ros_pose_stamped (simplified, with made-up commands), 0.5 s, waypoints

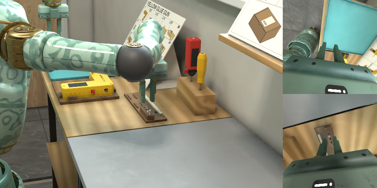R 484 -303 71, 1 0 -100, -95 32 -1, 20. L 443 259 161, 0 0 -100, 94 -33 0, 25. Base. Camera -347 -1388 616, 56 75 -36, 81 -59 2
right_pose: {position: {x: 0.4838, y: -0.3029, z: 0.0705}, orientation: {x: -0.582, y: 0.813, z: 0.000, w: 0.004}}
right_gripper: {position: 0.0202}
left_pose: {position: {x: 0.4425, y: 0.2585, z: 0.1606}, orientation: {x: 0.815, y: 0.580, z: 0.000, w: 0.001}}
left_gripper: {position: 0.0246}
base: {forward: 0.0000, left: 0.0000, turn_left: 0.000}

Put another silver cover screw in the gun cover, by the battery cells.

right_pose: {position: {x: 0.4854, y: -0.3061, z: 0.0447}, orientation: {x: -0.582, y: 0.813, z: -0.002, w: 0.003}}
left_pose: {position: {x: 0.4427, y: 0.2589, z: 0.1604}, orientation: {x: 0.815, y: 0.580, z: 0.001, w: 0.001}}
base: {forward: 0.0000, left: -0.0001, turn_left: 0.000}
